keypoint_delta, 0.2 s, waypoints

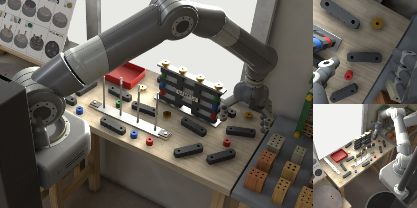R 364 1065 1237, 1 99 12, 99 0 -13, 115, tips 0 -70 176, 30 68 178, 0 68 178, -30 68 178. Base. Camera 1975, 4 63 77, 100 -6 0

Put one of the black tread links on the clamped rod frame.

R500507501496501500505500500t500499500i500500500m500500500r500500500 B500500500
